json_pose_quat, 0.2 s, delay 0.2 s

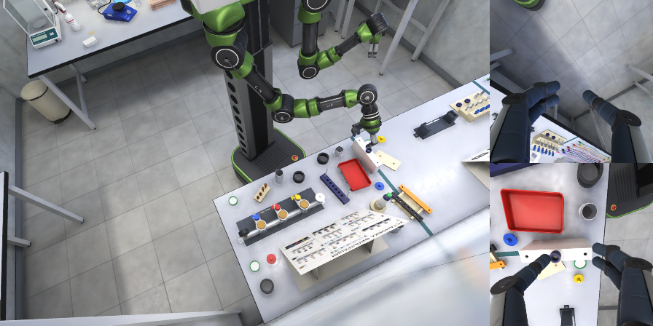R 541 107 153, 0 -1 -100, -96 26 0, 62, tips 0 -40 145, 12 39 147, -12 39 147. L 252 553 206, 9 18 -98, -51 86 11, 34, tips 0 26 145, 12 -25 146, -12 -25 146. Base. Camera 771 -664 1218, -42 25 -87, 66 75 -10
{"right": {"position": [0.541, 0.107, 0.153], "rotation": [0.005, 0.607, -0.795, 0.003], "gripper": 0.062, "thumb": [0.000, -0.040, 0.145], "index": [0.012, 0.039, 0.147], "middle": [-0.012, 0.039, 0.147]}, "left": {"position": [0.252, 0.553, 0.206], "rotation": [0.067, -0.258, 0.961, 0.075], "gripper": 0.034, "thumb": [0.000, 0.026, 0.145], "index": [0.012, -0.025, 0.146], "middle": [-0.012, -0.025, 0.146]}, "base": [0.000, 0.000, 0.000]}

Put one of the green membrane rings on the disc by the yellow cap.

{"right": {"position": [0.547, 0.199, 0.090], "rotation": [0.002, 0.685, -0.729, 0.003], "gripper": 0.063, "thumb": [0.000, -0.041, 0.145], "index": [0.012, 0.040, 0.147]}, "left": {"index": [0.012, -0.026, 0.146]}}
